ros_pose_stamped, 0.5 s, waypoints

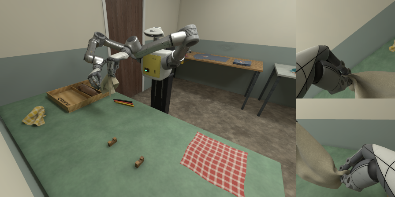R 712 -17 1006, 7 62 -78, 98 10 16, 0, tips 19 52 131, 31 60 137, 6 50 132, -11 52 132. L 719 140 1135, 32 -2 -95, -94 6 -32, 0, tips 18 -49 132, 28 -58 137, 6 -47 133, -11 -52 132. Base. Camera 1196 766 1410, -70 -52 -50, -61 79 3
right_pose: {position: {x: 0.7119, y: -0.0168, z: 1.0055}, orientation: {x: -0.614, y: -0.716, z: -0.273, w: 0.188}}
right_gripper: {position: 0.0000}
right_thumb: {thumb_x: 0.0190, thumb_y: 0.0522, thumb_z: 0.1315}
right_index: {index_x: 0.0307, index_y: 0.0604, index_z: 0.1372}
right_middle: {middle_x: 0.0059, middle_y: 0.0497, middle_z: 0.1324}
right_ring: {ring_x: -0.0115, ring_y: 0.0517, ring_z: 0.1317}
left_pose: {position: {x: 0.7194, y: 0.1397, z: 1.1350}, orientation: {x: -0.676, y: 0.719, z: -0.119, w: 0.112}}
left_gripper: {position: 0.0000}
left_thumb: {thumb_x: 0.0184, thumb_y: -0.0490, thumb_z: 0.1324}
left_index: {index_x: 0.0277, index_y: -0.0580, index_z: 0.1369}
left_middle: {middle_x: 0.0060, middle_y: -0.0465, middle_z: 0.1330}
left_ring: {ring_x: -0.0111, ring_y: -0.0517, ring_z: 0.1316}
base: {forward: 0.0000, left: 0.0000, turn_left: 0.000}

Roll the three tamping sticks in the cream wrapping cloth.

right_pose: {position: {x: 0.7162, y: -0.0121, z: 1.0065}, orientation: {x: -0.609, y: -0.711, z: -0.290, w: 0.197}}
right_thumb: {thumb_x: 0.0211, thumb_y: 0.0738, thumb_z: 0.1199}
right_index: {index_x: 0.0209, index_y: 0.0383, index_z: 0.1280}
right_middle: {middle_x: 0.0058, middle_y: 0.0464, middle_z: 0.1306}
right_ring: {ring_x: -0.0115, ring_y: 0.0526, ring_z: 0.1317}
left_pose: {position: {x: 0.7232, y: 0.1410, z: 1.1419}, orientation: {x: -0.675, y: 0.717, z: -0.125, w: 0.118}}
left_thumb: {thumb_x: 0.0187, thumb_y: -0.0576, thumb_z: 0.1291}
left_index: {index_x: 0.0229, index_y: -0.0439, index_z: 0.1316}
left_middle: {middle_x: 0.0062, middle_y: -0.0477, middle_z: 0.1336}
base: {forward: -0.0001, left: 0.0001, turn_left: 0.000}
